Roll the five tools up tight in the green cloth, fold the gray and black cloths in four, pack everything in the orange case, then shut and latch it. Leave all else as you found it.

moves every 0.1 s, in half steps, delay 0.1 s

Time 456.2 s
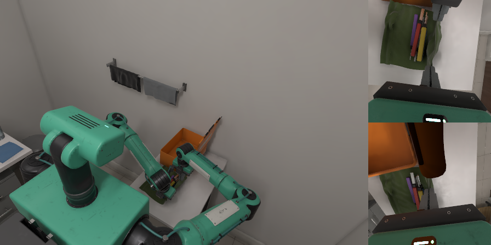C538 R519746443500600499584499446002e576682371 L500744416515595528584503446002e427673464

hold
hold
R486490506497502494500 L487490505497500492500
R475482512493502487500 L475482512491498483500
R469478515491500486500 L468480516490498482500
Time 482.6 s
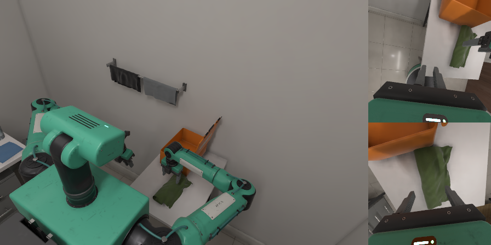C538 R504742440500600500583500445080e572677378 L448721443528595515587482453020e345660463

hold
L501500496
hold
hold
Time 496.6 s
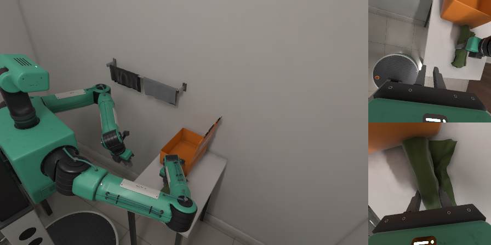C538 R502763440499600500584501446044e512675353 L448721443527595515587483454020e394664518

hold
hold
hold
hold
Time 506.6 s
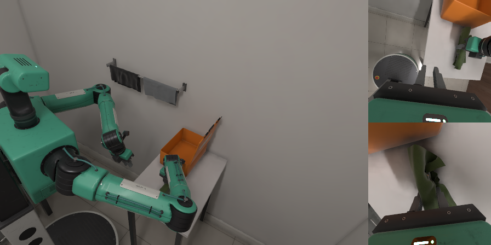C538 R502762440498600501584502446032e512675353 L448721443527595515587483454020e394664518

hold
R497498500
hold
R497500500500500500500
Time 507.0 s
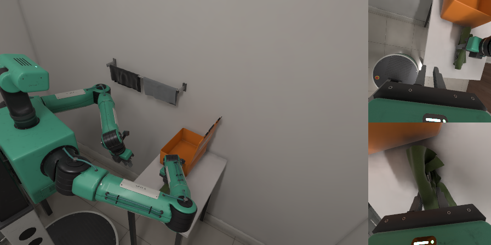C538 R502762440499600501584502446033e512675353 L448721443527595515587483454020e394664518

hold
R499498499
hold
hold
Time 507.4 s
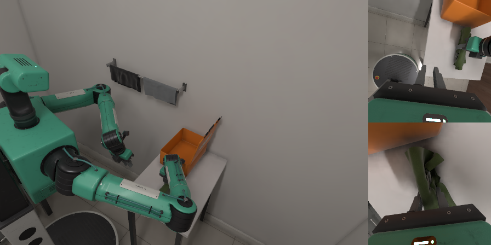C538 R502762440498600501584502446033e512675353 L448721443527595515587483454020e394664518

hold
hold
R497498500500500500510
R497500500
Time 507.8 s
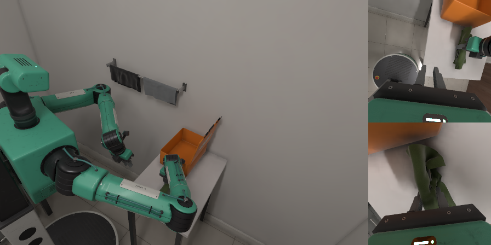C538 R502762440498600500584502446033e512675353 L448721443527595515587483454020e394664518

R499502499500500497529
hold
R497498500500500497508
R497496500
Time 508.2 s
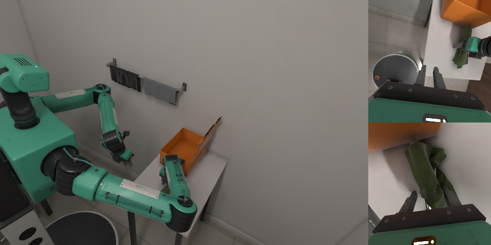C538 R502763440499600500584501446068e512675353 L448721443527595515587483454020e394664518

R497492500
R499478499
R497464497500500500503
R497460497
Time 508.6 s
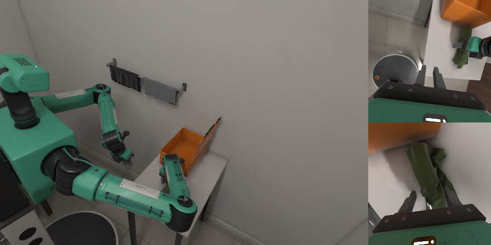C538 R502761440500600500584500446072e512674353 L448721443527595515587483454020e394664518

R496456499
R494442494
R493432490
R494454492
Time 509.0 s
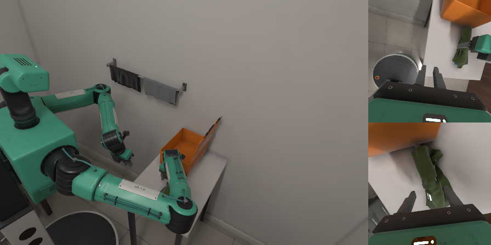C538 R501750439500600500584500446075e512671350 L448721443527595515587483454020e394664518

R496484496
hold
hold
hold
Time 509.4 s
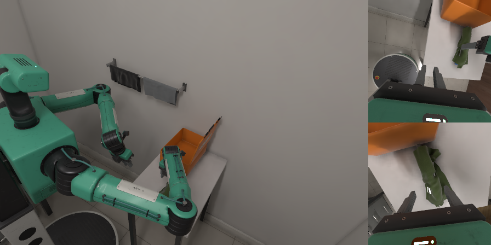C538 R501745438500600500584500446075e511669348 L448721443527595515587483454020e394664518

hold
hold
hold
hold
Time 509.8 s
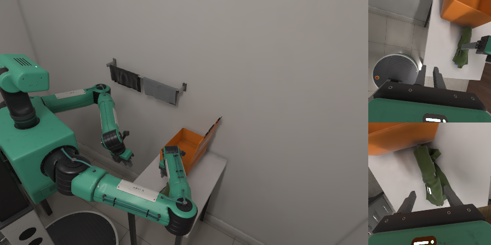C538 R501745438500600500584500446075e511669348 L448721443527595515587483454020e394664518

hold
hold
hold
hold
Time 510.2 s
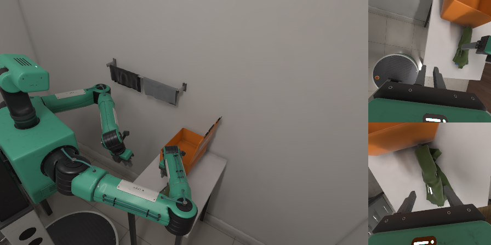C538 R501745438500600500584500446075e511669348 L448721443527595515587483454020e394664518

hold
hold
hold
hold
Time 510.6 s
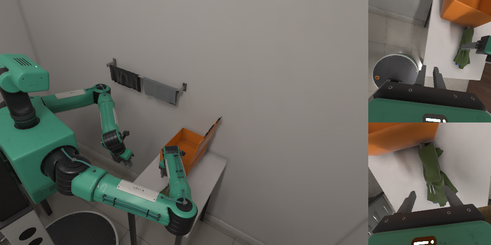C538 R501745438500600500584500446075e511669348 L448721443527595515587483454020e394664518

hold
hold
hold
hold
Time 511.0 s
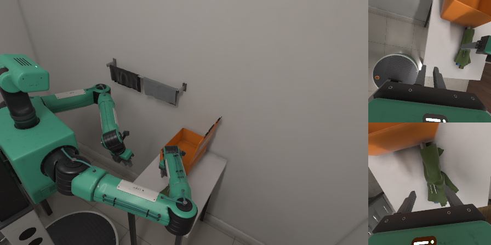C538 R501745438500600500584500446075e511669348 L448721443527595515587483454020e394664518

hold
hold
hold
hold
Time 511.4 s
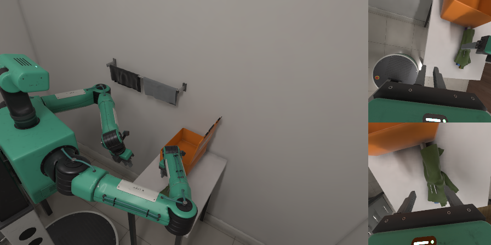C538 R501745438500600500584500446075e511669348 L448721443527595515587483454020e394664518

hold
hold
hold
hold
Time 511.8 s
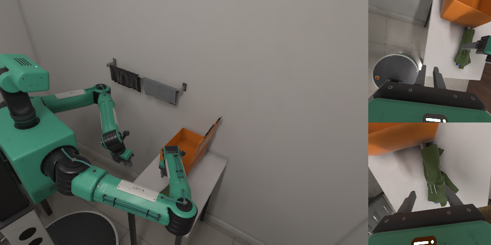C538 R501745438500600500584500446075e511669348 L448721443527595515587483454020e394664518

hold
hold
hold
hold
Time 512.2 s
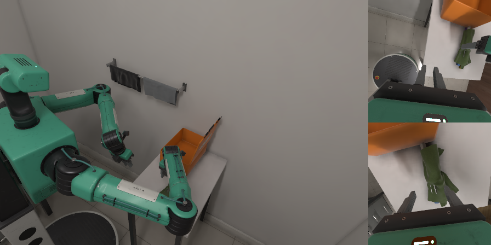C538 R501745438500600500584500446075e511669348 L448721443527595515587483454020e394664518

hold
hold
hold
hold
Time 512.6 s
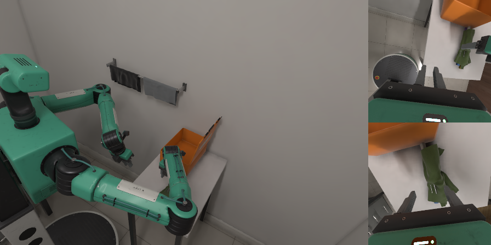C538 R501745438500600500584500446075e511669348 L448721443527595515587483454020e394664518

hold
hold
hold
hold
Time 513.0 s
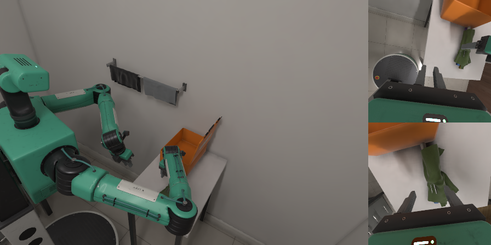C538 R501745438500600500584500446075e511669348 L448721443527595515587483454020e394664518

hold
hold
hold
hold
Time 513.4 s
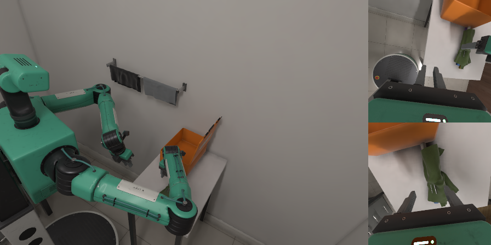C538 R501745438500600500584500446075e511669348 L448721443527595515587483454020e394664518

hold
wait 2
R491502475500498500493
R486508448
R483510437500496500492
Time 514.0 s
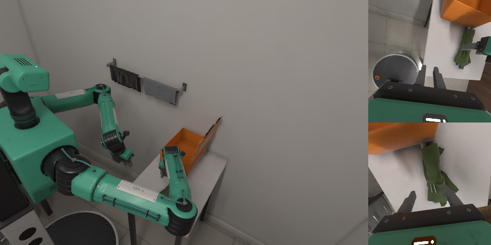C538 R501745436500600500585500447072e511669346 L448721443527595515587483454020e394664518

R483508437500494500492
R485508441499494499492
R485510441499496499492
R483510440500496500492
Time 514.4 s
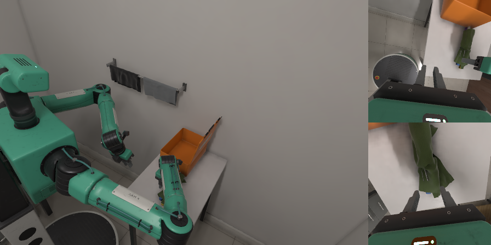C538 R498747422500600500586500450056e506668333 L448721443527595515587483454020e394664518

R485508444500496500493
R489504465
hold
hold
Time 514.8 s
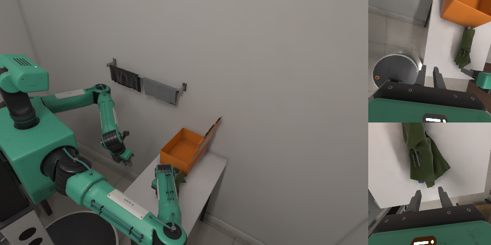C538 R495749411500600500588500452045e502665324 L448721443527595515587483454020e394664518

hold
hold
hold
R497498500
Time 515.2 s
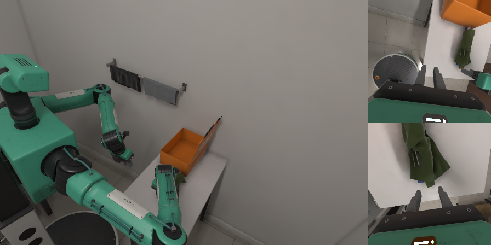C538 R495750411500600500588500452045e502665324 L448721443527595515587483454020e394664518

L496498502 B500499500
R496498502 L494498503 B499498501
R494498503 L496498504 B499497501
R493498504 L494498506 B499496501
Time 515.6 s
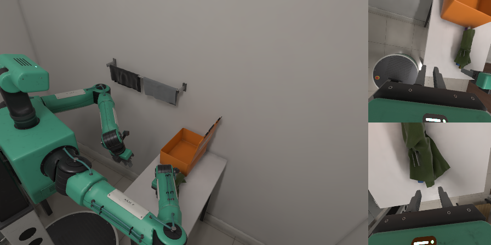C538 R495750411500600500588500452045e502665324 L448721443527595515587483454020e394664518

R492498506 L493498507500502500500 B498495502
R490498507 L492500509 B497494503
R489498506 L489498509 B498493503
R490498507500502500500 L489498509 B498492503
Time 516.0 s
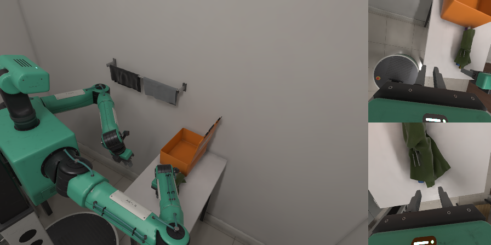C538 R495750412500600500588500452045e504666324 L448721443527595515587483454020e393664518

R490498510 L492498511500502500500 B497491503
R487498510500502500500 L490498513 B496490503
R485498510 L488498513 B496489503
R483498512500502500500e510496518 L486498514500502500500 B496488504
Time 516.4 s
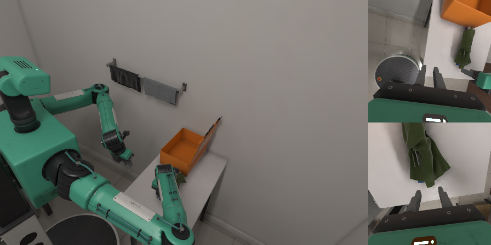C538 R495750411500600500588500452045e508667324 L448721443527595515587483454020e392664517

R485498513e510496521 L488498516 B496488505
R486498514500502500500e509502520 L486500517500502500500 B496488505
R483498515e507508518 L485500519 B496487504
R483496515500502500500 L485498519500502500500 B495486505
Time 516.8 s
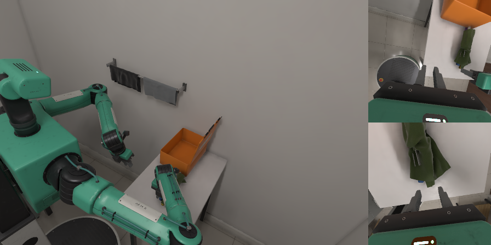C538 R495750411500600500588500452045e514667325 L448721443527595515587483454020e390664516

R483498515500502500500 L485498516 B495485505
R482498516500502500500 L483498517500502500500 B495485505
R482498516500502500500 L485498522 B495485505
R481498517500502500500 L485498522500502500500 B494485506
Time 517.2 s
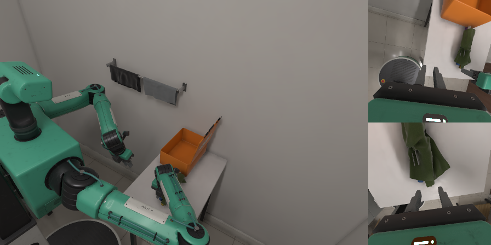C538 R495750411500600500588500452045e520668326 L448721443527595515587483454020e387663515

R481498517500502500500 L483498520500502500500 B494484506
R481498515501502499500 L482498519500504500500 B495484506
R482498516501504499500 L483498520 B495484505
R481498517 L485500522500502500500 B495484505
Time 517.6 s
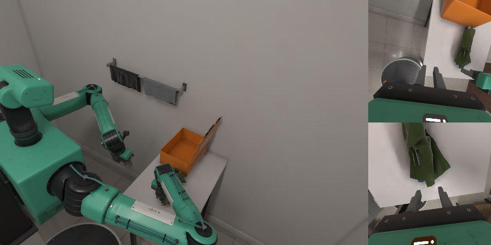C538 R495750411500600500588500452045e527670328 L447721443527595515587483453020e384663512

R481498517500502500500 L483500520 B495484506
R482498516 L483498520501502499500 B494484506
R482498516500502500500 L483498520 B494485505
R481498515 L483498517500502500500 B495485505
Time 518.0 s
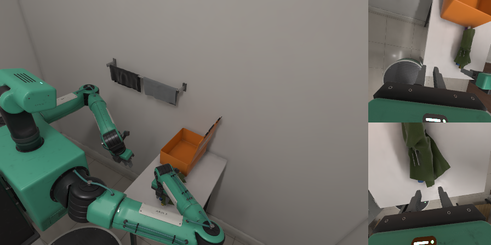C538 R495750411500600500588500452045e533672330 L448721443527595515587483454020e380662510

R482498516500502500500 L485498519 B495485505
R483498517500504500500 L486500520500502500500 B495485506
R483498515 L485498519500504500500 B495486505
R482498513500502500500 L483498517 B496487505
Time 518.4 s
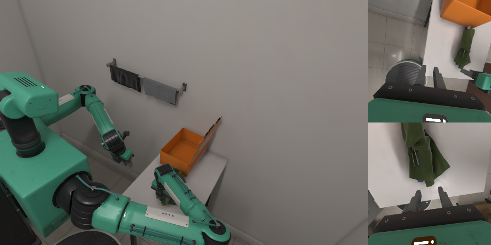C538 R495750411500600500588500452045e539673332 L448721442527595515587483454020e376662507

R483498512 L485498516 B496487505
R485498513500502500500e503498523 L488500516500502500500 B496487504
R486498512 L489498514 B496488504
R487498510 L489498512500502500500 B496489504
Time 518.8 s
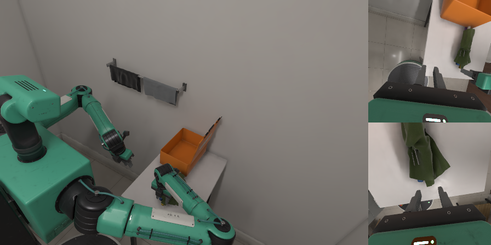C538 R495750411500600500588500452045e543674334 L448721443527595515587483453020e373662504

R487498510500502500500 L488498513 B496490504
R487498510 L488498513 B497491503
R487498510 L490498510500502500500 B497492503
R490498507 L493500510 B497493503
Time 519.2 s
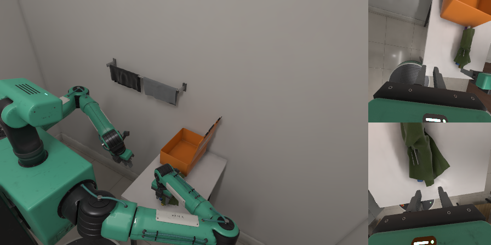C538 R495750410500600500588500452045e546675336 L448721442527595515587483454020e370662501

R492498506500502500500 L492500509 B498494502
R492498506 L492498506 B498494501
R493498504 L493498504 B498495501
R493498502 L494498503 B499497502
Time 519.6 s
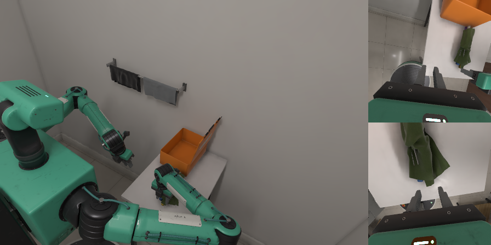C538 R495750410500600500587500451045e548676337 L448721442527595515587483453020e369662500

B500498501
R496498502
R497498506 L496498504
R496498507 L494498506 B500499501
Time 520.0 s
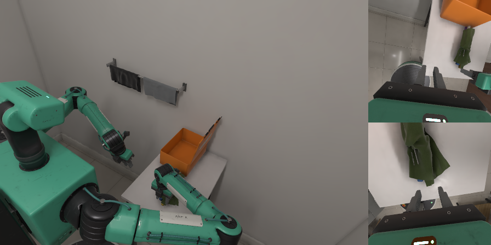C538 R495750410500600500588500452045e549676338 L448721442527595515587483454020e368661499

R494496506 L493498504 B500498501
R493498502 L493500502 B500497500
R490498502 L492500503 B500495500
R489498503 L489498503 B500494501
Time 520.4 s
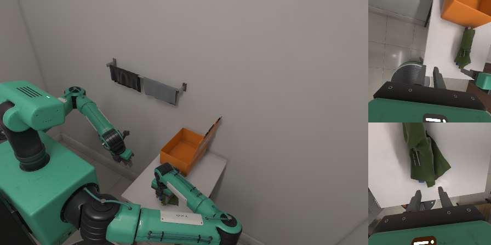C538 R495750412500600500588500452045e550676339 L447721443527595515587483454020e367661499

R487498505 L489498503 B500493501
R486498506 L486498506 B500493501
R485498507 L485498507 B500492501
R482498507 L483498509 B500490501
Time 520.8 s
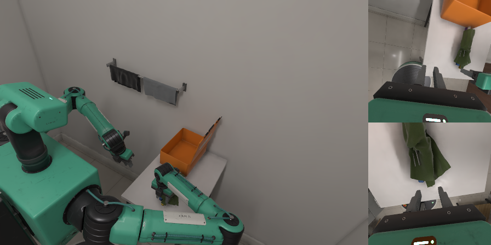C538 R495750411500600500588500452045e552677341 L448721443527595515587483454020e366661498

R482498507 L480498509500502500500 B500489501
R482500507 L480498509 B500489501
R478500509 L479498510 B500488502
R476498510 L478500512 B500487502
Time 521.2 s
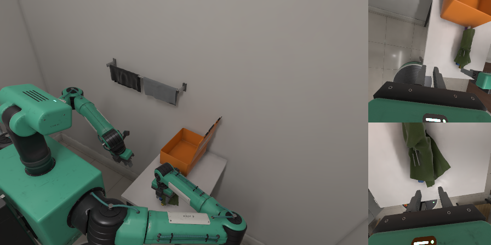C538 R495750411500600500588500452045e555678343 L447721443527595515587483453020e364661496

R476498510500502500500 L478500512 B500486502
R476498510 L478498512 B500485502
R475498512 L475498512 B501485502
R475498512 L475498512500502500500 B501485501
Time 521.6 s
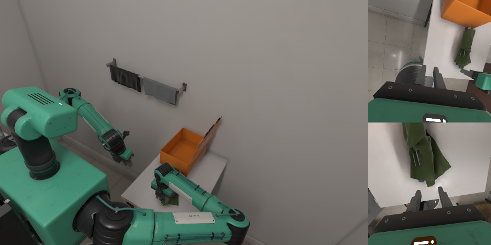C538 R495750411500600500588500452045e559680347 L447721443527595515587483454020e362661493

R473498513e491500536 L475498515 B500484502
R471498513 L473498513 B500483502
R472498512501502499500 L472498512 B500483502
R473500510 L473500513 B500484502
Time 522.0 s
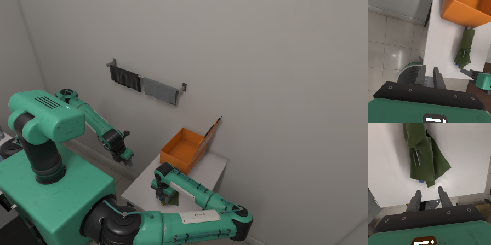C538 R495749411500600500588500453045e564681351 L447721443527595515587483454020e359661490

R472498512 L473500516 B500484502
R472498515 L472498515500502500500 B501483502
R473498513 L473498513 B501483502
R473498510500502500500 L476498513 B500483502
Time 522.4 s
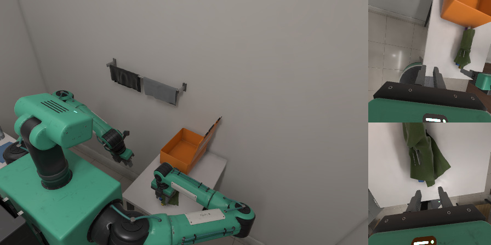C538 R495750411501600500588499452045e567683355 L447721443527595515587483454020e356661485

R472498512 L475498512 B500484502
R472498512 L473498510 B500484502
R475498512 L473500513 B500484502
R476498510 L476500513500502500500 B500485502
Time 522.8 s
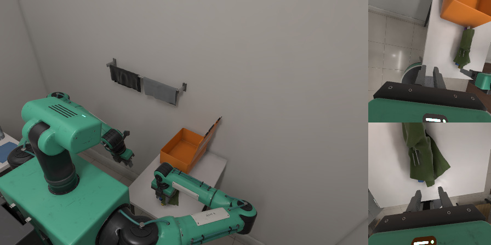C538 R495749411501600500588499452045e570684359 L448721443527595515587483454020e353661480

R476500510 L478498512 B501486502
R476500510501502501500 L478498512 B501486502
R478498509 L479498510 B500487502
R479498508 L482498507 B500488501
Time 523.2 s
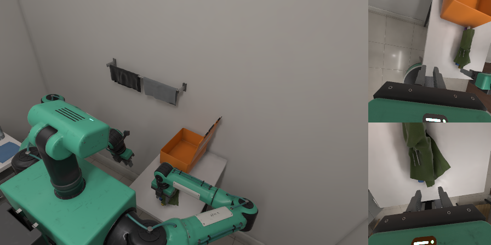C538 R495750411500600500588500452045e573686362 L448721443527595515587483454020e350661474

R480498506e486498523 L482498507 B500488501
R482498507 L483500509 B500489502
R485498507 L485500507 B500490502
R486498506 L486498506500502500500 B500491501
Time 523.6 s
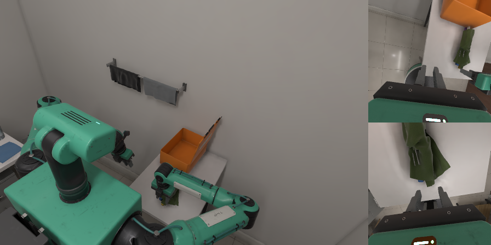C538 R495750411500600500588500452045e575686365 L448721443527595515587483454020e348661469

R487500505 L489498506e483490495 B500492501
R490500504500502500500 L490498504e486492495 B500493501
R492498503 L492498503 B500494500
R493498502 L493498502 B500495500
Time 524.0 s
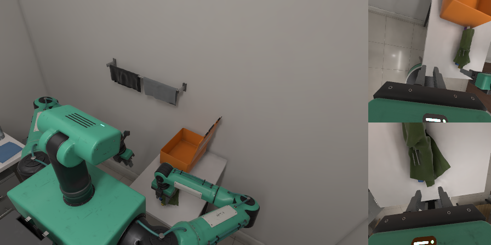C538 R495750411500600500588500452045e576687366 L448721443527595515587483454020e346660466

R494498500 L494498500 B500497501
R496498499 L497498500 B500498501
L497498500
R499500499
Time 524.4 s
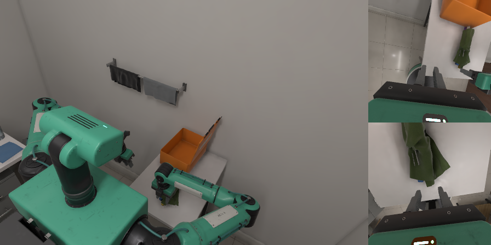C538 R495749411500600500588500452045e576687367 L448721443527595515587483454020e346660464

hold
hold
R504496498500500500497 L501498496500500500504
R523488508 L503500491501500501500
